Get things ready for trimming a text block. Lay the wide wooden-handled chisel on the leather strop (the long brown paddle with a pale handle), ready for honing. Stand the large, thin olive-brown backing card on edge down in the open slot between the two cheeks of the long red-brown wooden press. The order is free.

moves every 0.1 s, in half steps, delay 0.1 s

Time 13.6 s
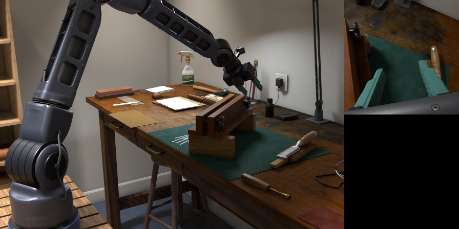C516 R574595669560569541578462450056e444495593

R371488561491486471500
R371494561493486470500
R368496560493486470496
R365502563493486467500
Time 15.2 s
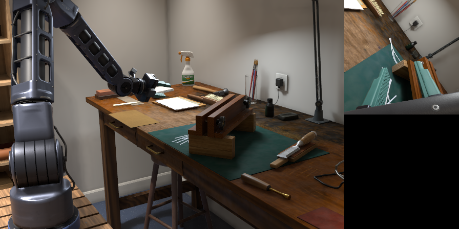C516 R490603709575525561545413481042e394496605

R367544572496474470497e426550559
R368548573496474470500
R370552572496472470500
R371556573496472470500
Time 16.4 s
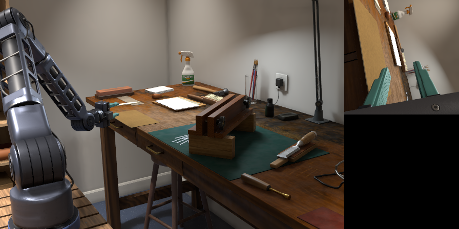C516 R432631745549501587503400499039e362527633

R468594574
R496578558
R512558542
R515536524
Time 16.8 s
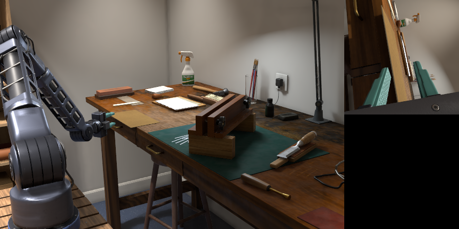C516 R427645756546500589500400500039e357542643

R512518511
hold
hold
hold
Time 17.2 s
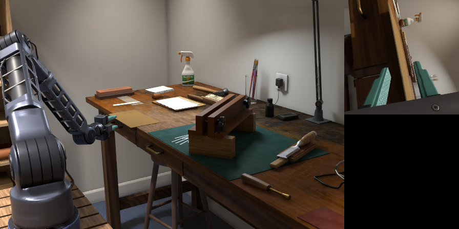C516 R428649758546500589500400500039e358547647

R508502516500500500492
R515506534500500500483
R523508546
R522506542
R516502528
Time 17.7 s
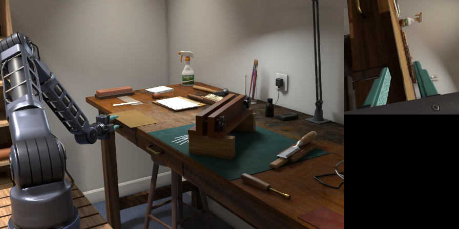C516 R430650762546500589500400500039e360549649

R510500515
R502500506
R501500502500500500478
hold
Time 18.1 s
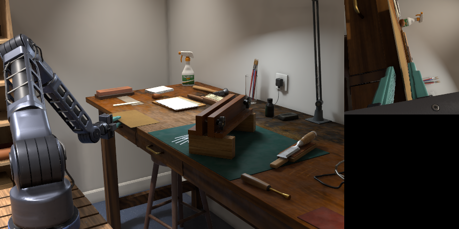C516 R432650766546500589500400500022e362551650

hold
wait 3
R509480492
R523458484
R543426470500500503500
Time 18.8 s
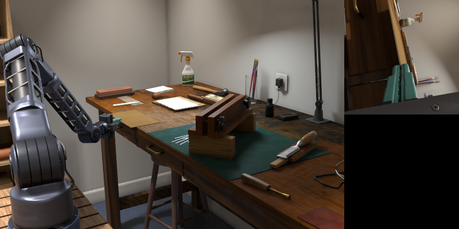C516 R433649766546500589500400500002e362551650

R561408457499502506500
R576396447500506513500
R588396440501510523500
R592400436500516534500
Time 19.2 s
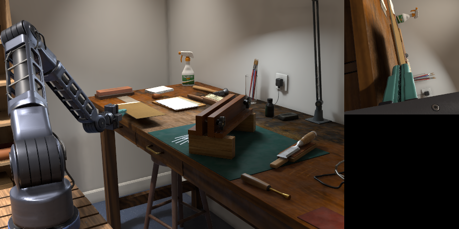C516 R442635759548502588504400501002e367538645

R594406435500520541500e570384421
R593410433499522545500e570388416
R593412433499522545500e569394411
R594416432497522547500e574400407
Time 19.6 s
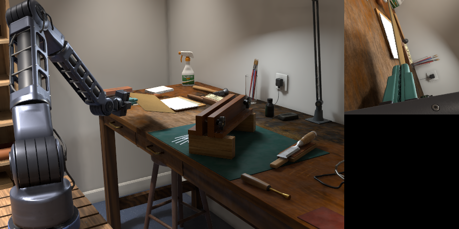C516 R457620749554514583526403499002e378520633

R594416432498522548500e573406406
R596420431498522548500
R595420429500522547500
R596422428499522545500
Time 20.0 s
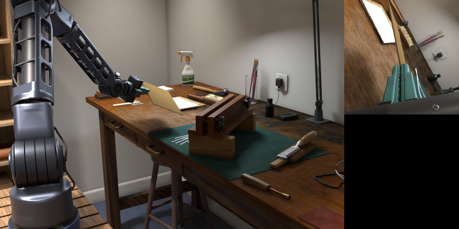C516 R472608738558530576550413496002e389505618

R596424428499522545500
R596424428498522548500
R596426428498522548500
R596428428498522548500
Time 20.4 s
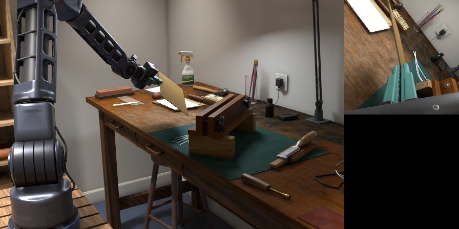C516 R487596727557545568569429489002e399494604

R598428427497522547500
R598430427497522547500e489490478
R596430428499522545500e493494488
R598434424500522547500
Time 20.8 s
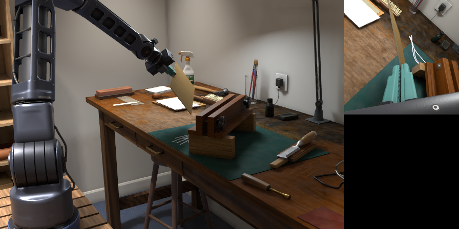C516 R502585716551561561584449481002e400490596

R598436424500522547500
R599438422498522548500
R599438422497522547500
R602442423497522547500
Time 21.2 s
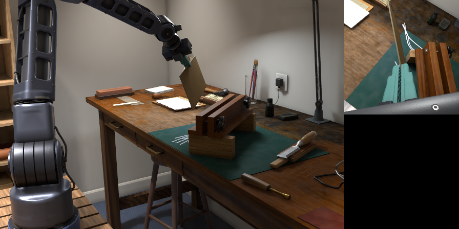C516 R518575704541573555591472470002e403490595

R604446421499522545500
R607454419499520540500
R610462416498516533500
R605482423499510521500
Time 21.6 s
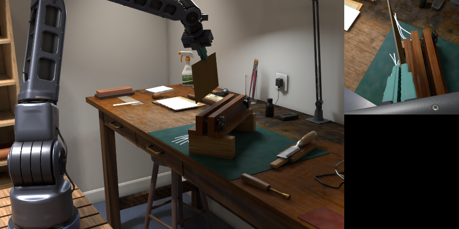C516 R534566691528582550591494460002e412491598

R593504433
R564526455
R539534472
R517528489
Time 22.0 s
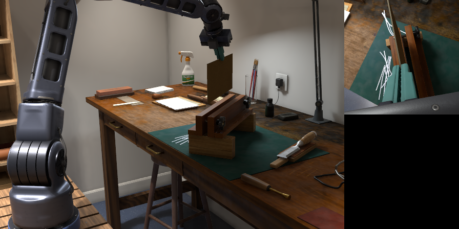C516 R548567681523584549590500457002e422493600

R506518495
hold
hold
hold
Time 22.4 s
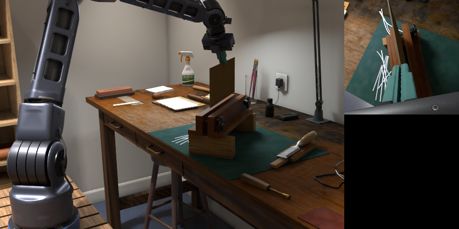C516 R549570680524584549590500457002e424494601

R498516501498502501500
R500534503e500510518
R500558503
R498572501
R497584500499500498500
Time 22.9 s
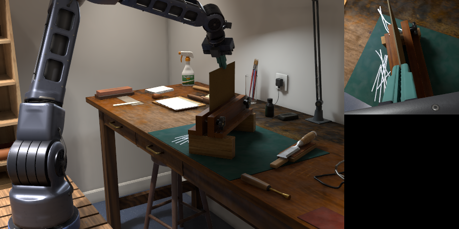C516 R549576681524584549590500456002e424495603

R497590500
R497594500
R496594501
R497590500499500498500
